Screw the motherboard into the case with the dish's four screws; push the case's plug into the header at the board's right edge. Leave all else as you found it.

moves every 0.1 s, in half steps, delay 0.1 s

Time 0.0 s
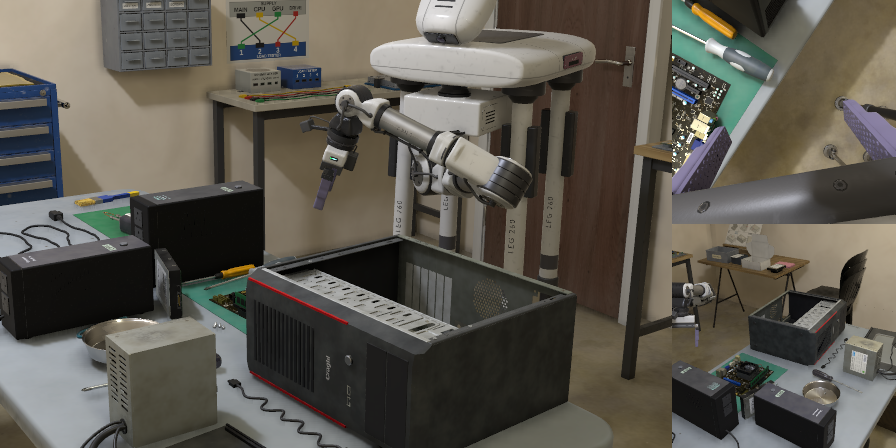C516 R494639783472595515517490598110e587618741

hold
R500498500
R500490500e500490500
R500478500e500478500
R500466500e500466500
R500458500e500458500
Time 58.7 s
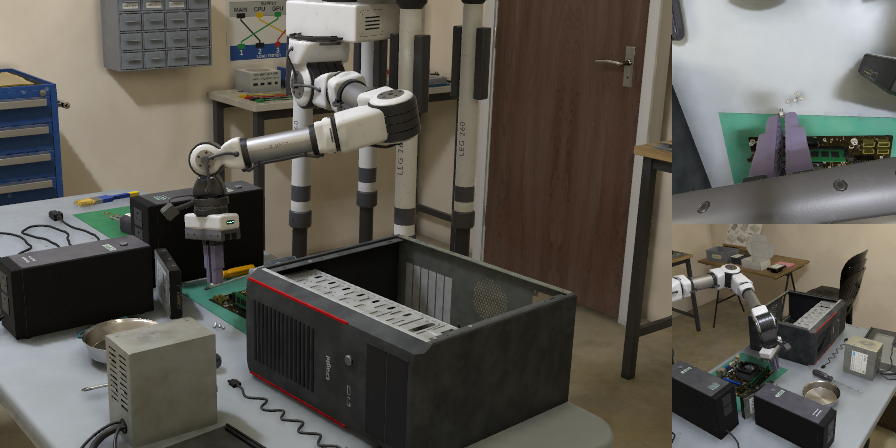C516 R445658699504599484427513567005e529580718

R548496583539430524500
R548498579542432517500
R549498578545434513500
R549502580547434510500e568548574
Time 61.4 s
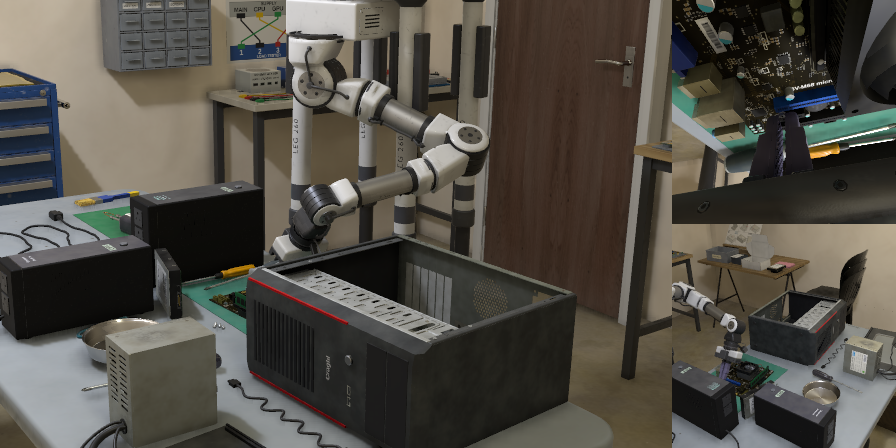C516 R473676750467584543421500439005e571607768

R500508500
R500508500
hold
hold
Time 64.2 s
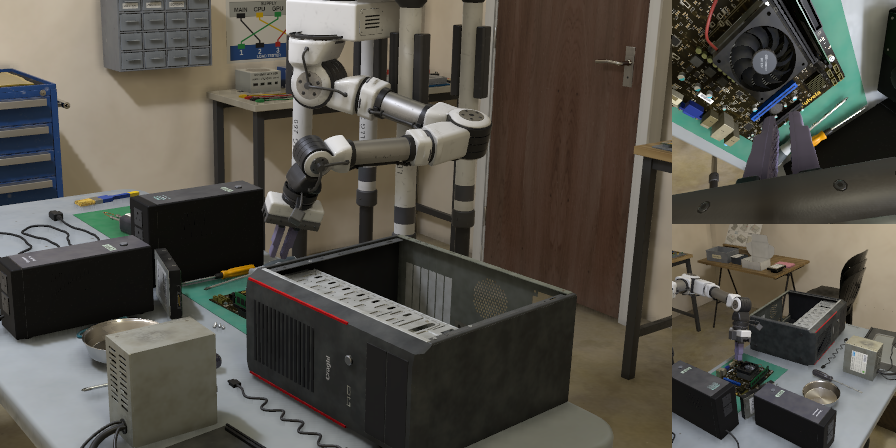C516 R471652725470594517405473487012e569594757

R490428395445560501500
R491426397448558498500
R491426397448558493500
R490428399450558490500
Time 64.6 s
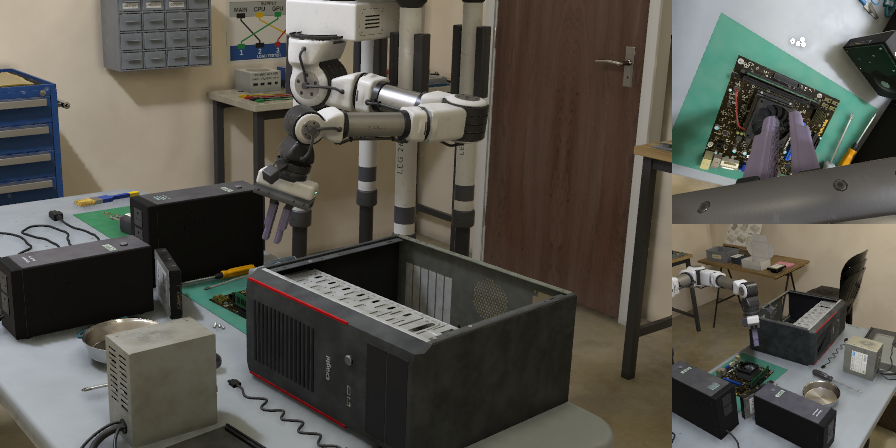C516 R469639707473596497408475529012e567587750

R491432404452554489500
R493444423462544490500
R495460443472532491500
R496480470484518493500
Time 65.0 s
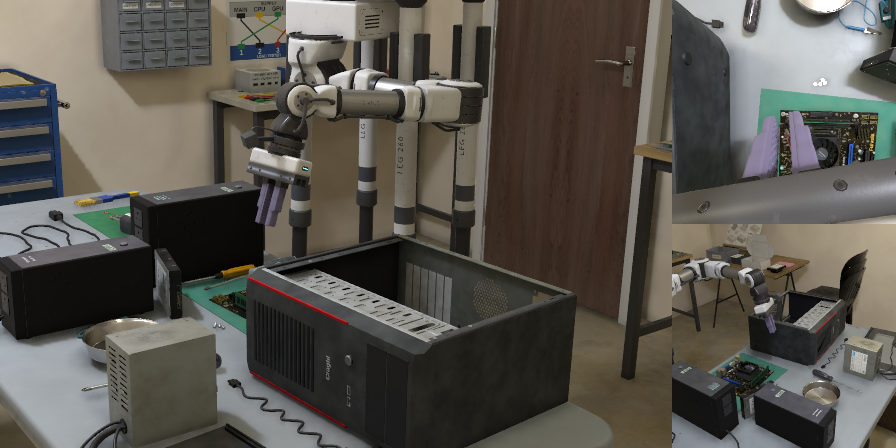C516 R468626688476594476424497565012e562577744

hold
R500500500
hold
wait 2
B499503499
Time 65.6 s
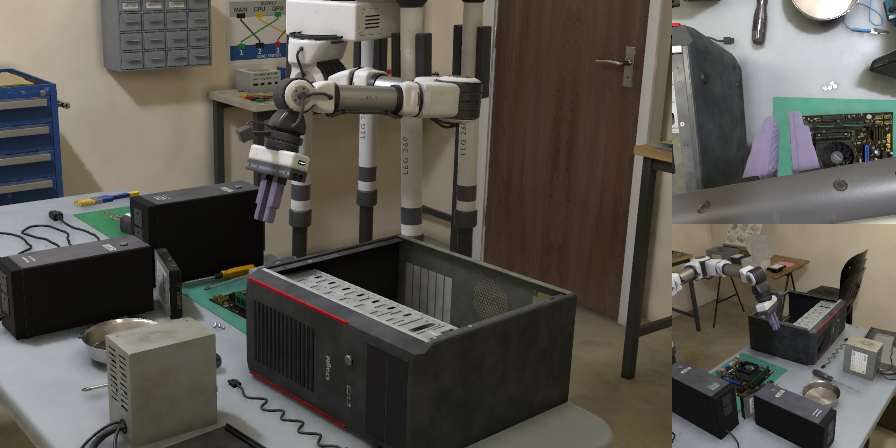C516 R467625686477594474426500567012e562576743

B498507498
B497512497
B496516497
B495520496
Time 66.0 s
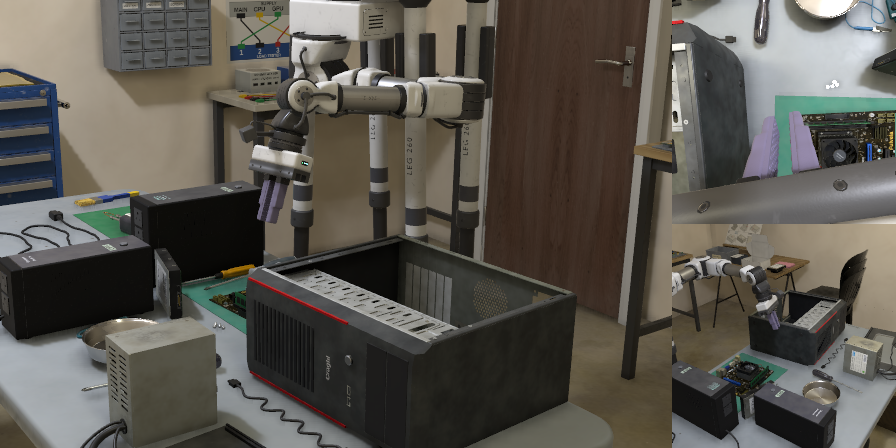C516 R470625685477594474427500568012e565576741

B494524496
B493527495
B492530494
B491533493
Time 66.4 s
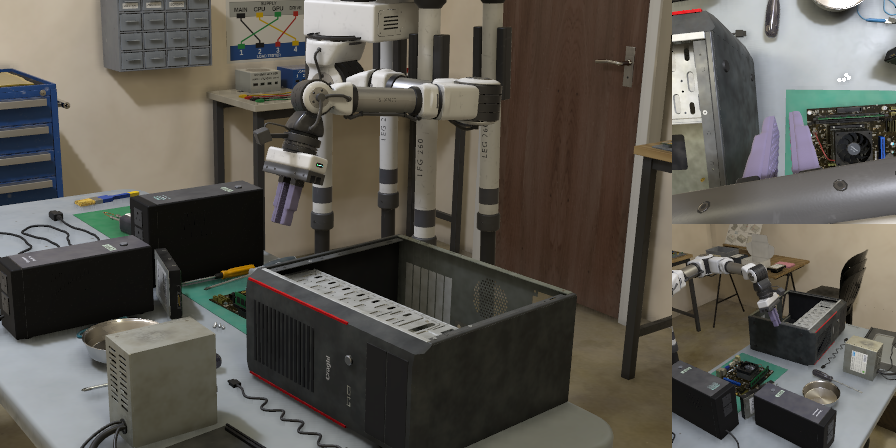C516 R477625681476594475427500569012e573576736

B490537492
B490539492
B489542491
B489543491
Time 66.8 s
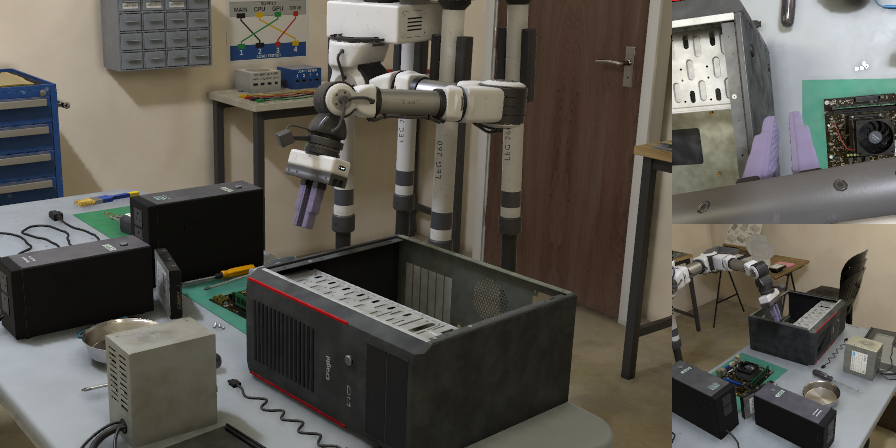C516 R487625677476594475429500570012e582576731

B488545490
B488547490
B488548490
B488549490
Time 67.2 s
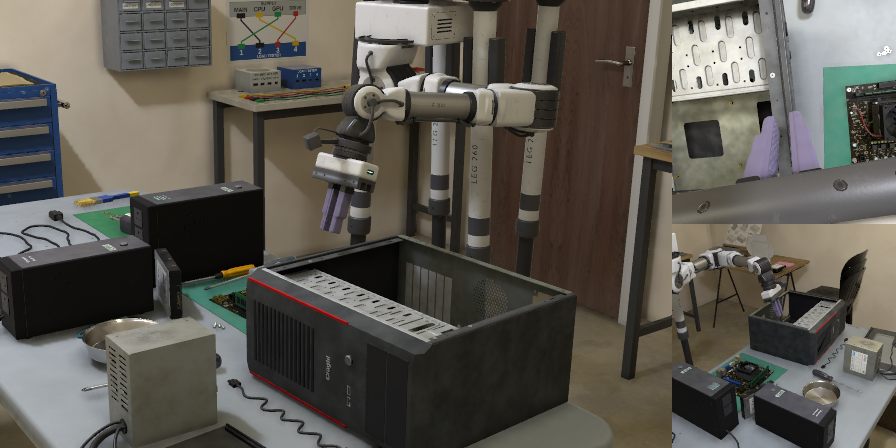C516 R501625669475594476431500572012e599576719

B488549490
B487549490
B487548490
B487547490
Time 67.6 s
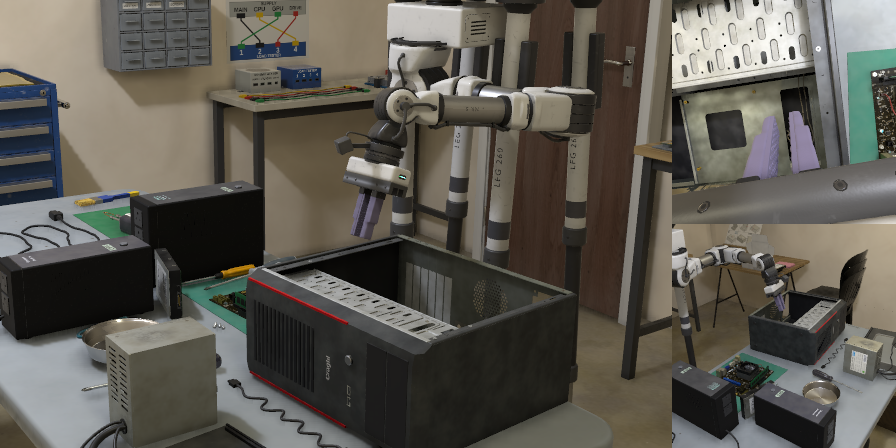C516 R514625661474594477433500574012e614576708

B488547491
B489546491
B489544491
B489541491
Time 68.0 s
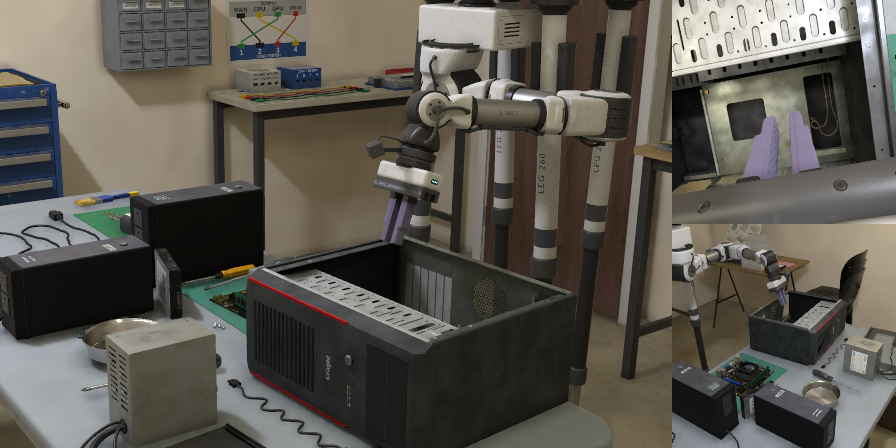C516 R526625654474594477435500576012e627576698

B490539492
B491537492
B491534493
B492531494
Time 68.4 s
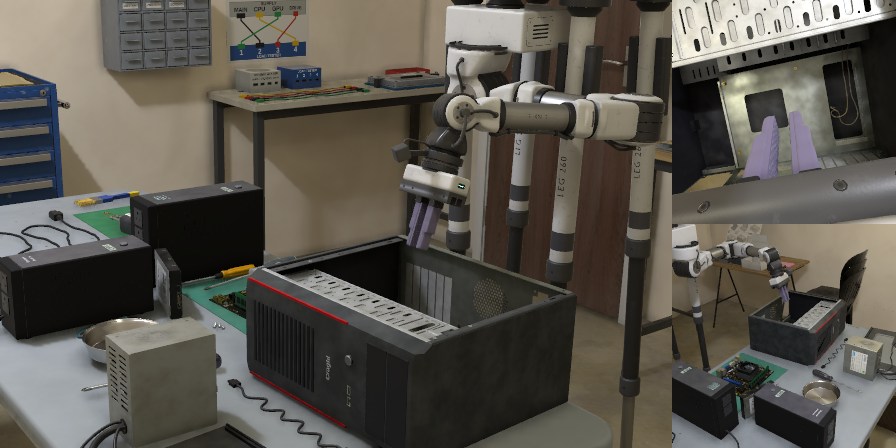C516 R535625648473594478437500577012e635576692

B493527495
B494523495
B494520496
B496516496
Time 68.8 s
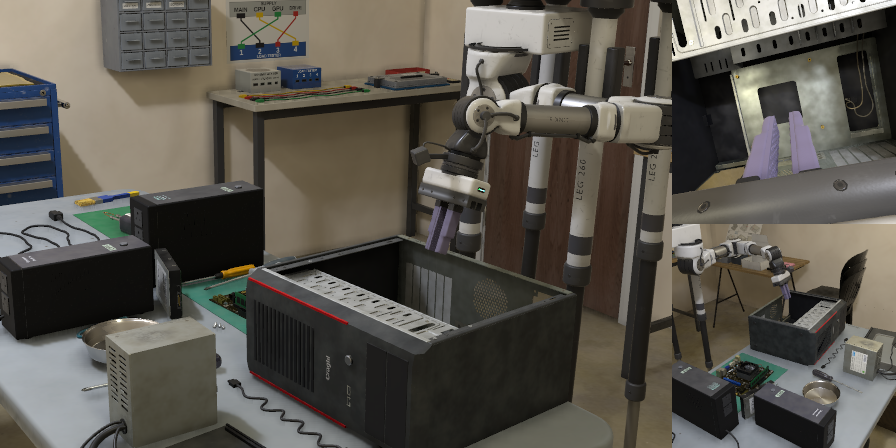C516 R542625643473594478438500578012e645576684

B497512497
B498508498
hold
hold
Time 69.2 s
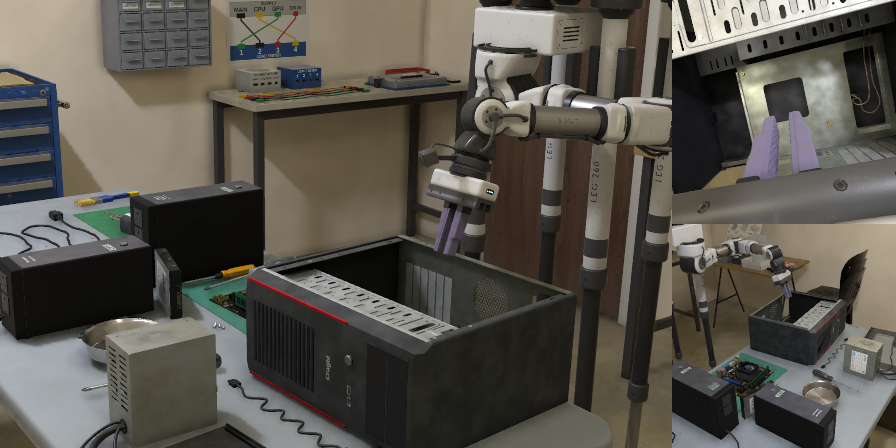C516 R545625642473594478438500579012e647576682

hold
hold
hold
hold
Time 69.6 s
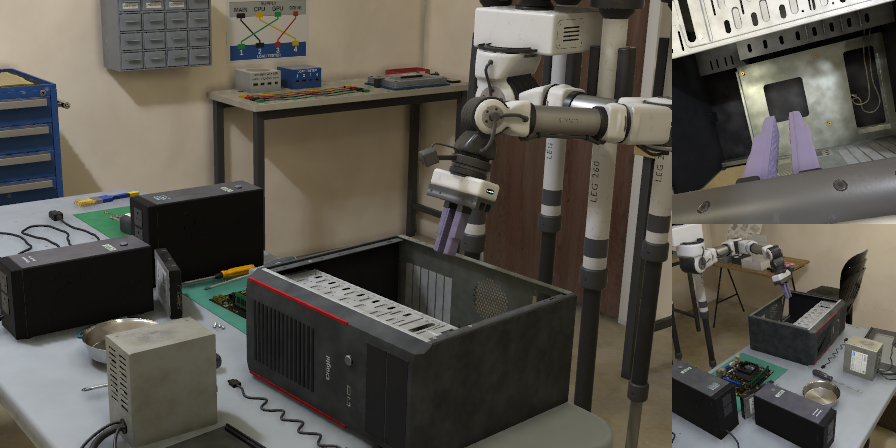C516 R545625642473594478438500579012e647576682

R479500516500500500540
R455500535502500499540
R430502554502500499540
R419502563501500497540
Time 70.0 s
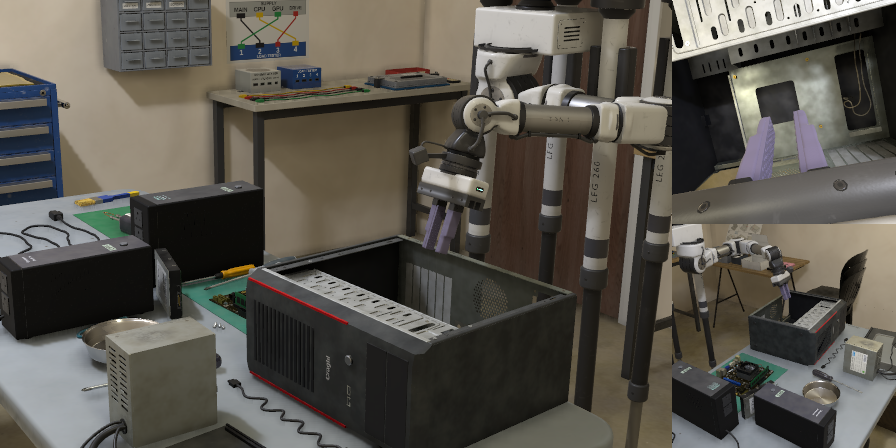C516 R537625647473594479438500579035e642574678

R412500572501500497540
R414498575502500499540
R416500579502500499532
R418500582
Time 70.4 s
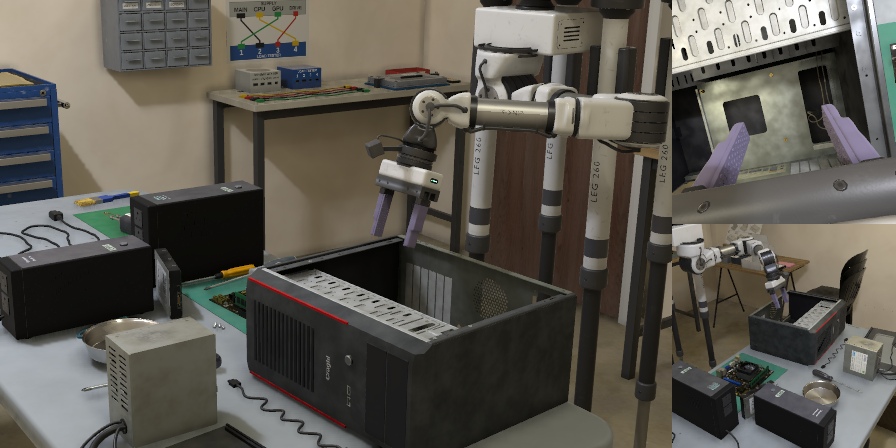C516 R522625660474594480438500579079e630572670

R420500585502500499500e405498463
R424500588
R426500589503502501500
R427500590
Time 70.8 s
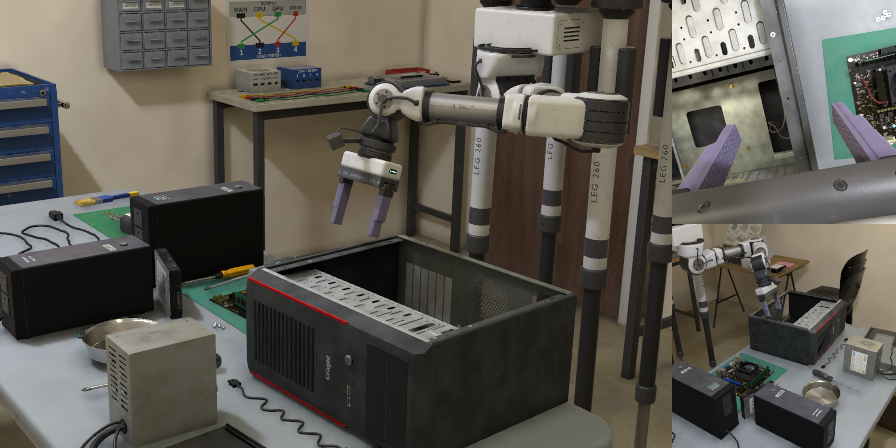C516 R507625677475595480438500578090e611571663

R430504591
R431512593
R435524591503500501500
R437536587
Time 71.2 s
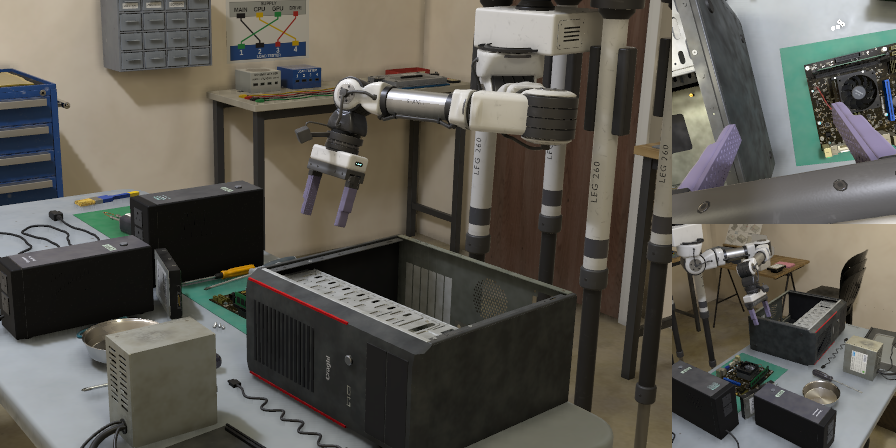C516 R491627698475595481439499579090e583569660

R442552580502500499500
R446566575501500497500
R454582564502500496500
R460590555503500498500
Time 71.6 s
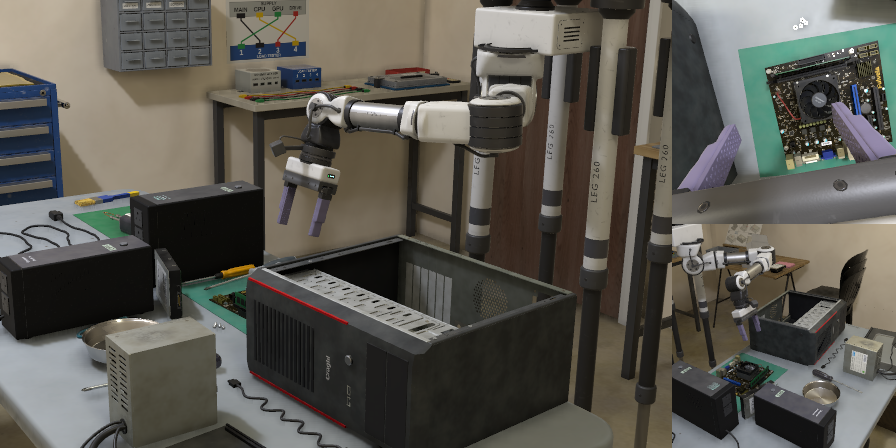C516 R480640713477596482438500579090e562575664

R469596543503500498500
R474594536502500496500
R482578524502500496500
R487556517
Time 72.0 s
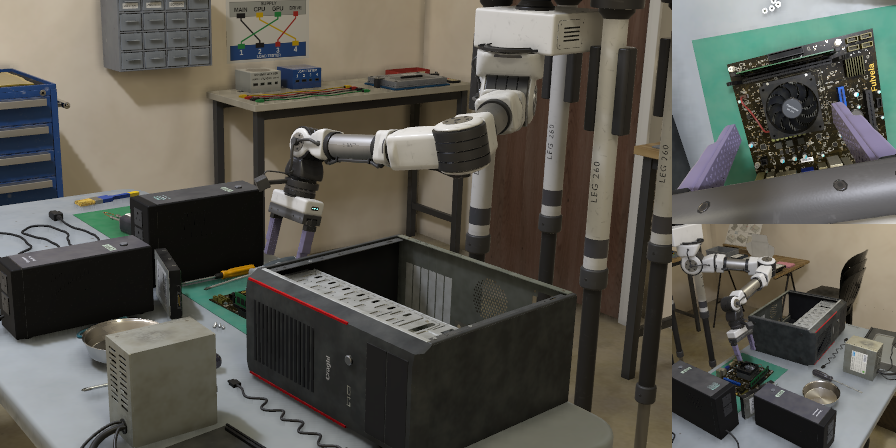C516 R475658721479596484438500579090e552585668

R493528508
R498510504500500500500
hold
hold
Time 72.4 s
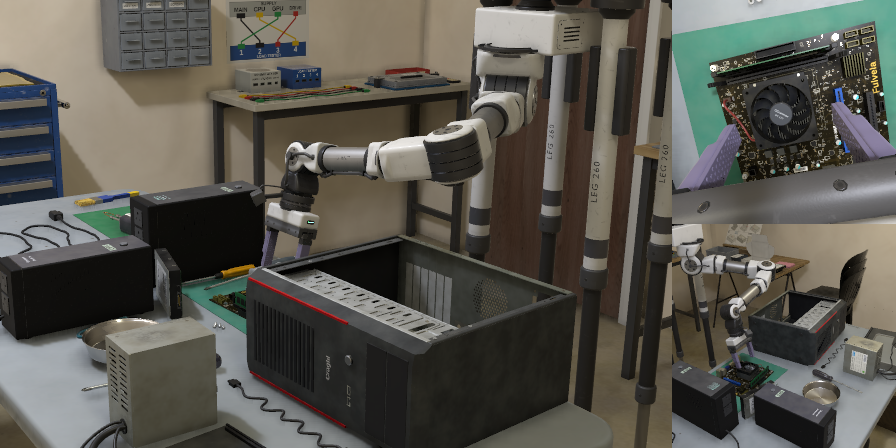C516 R475662722479597484438500579090e551588669

hold
R501518497
R500538496
R499552494
R498550492
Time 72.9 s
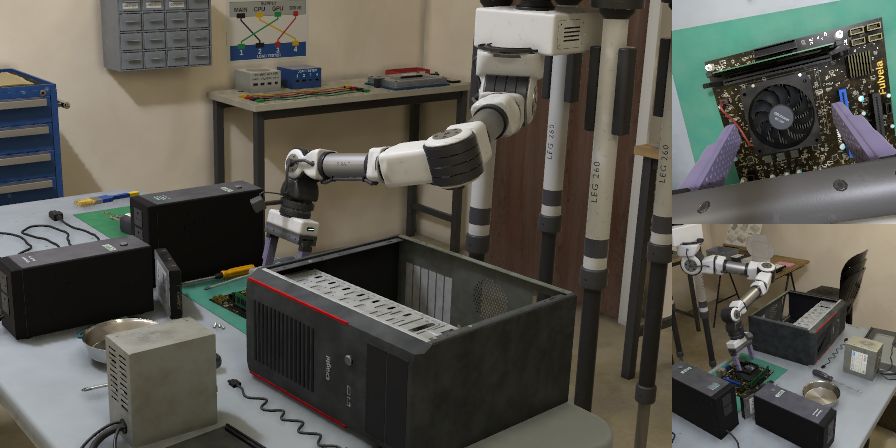C516 R475667721479597484438500579090e551589669

R497544495
R497534495
R499520498
hold
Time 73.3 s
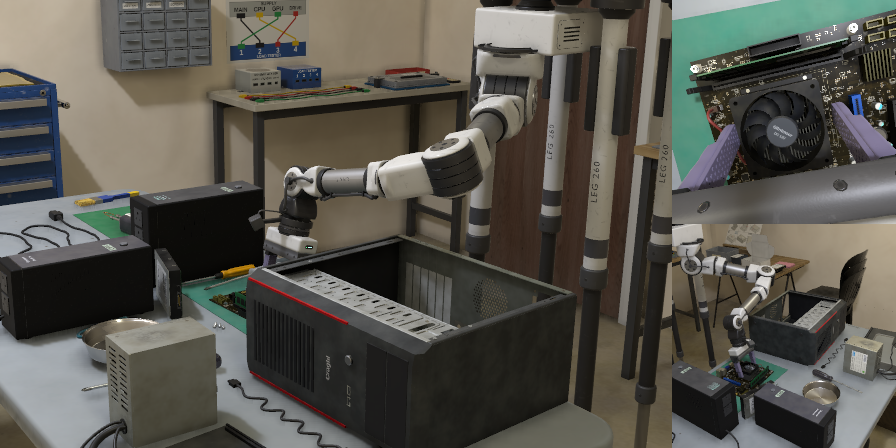C516 R474675720480597484439500579090e551594670

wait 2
R500498500500500500460
R500498500500500500460
R500500500500500500460
hold
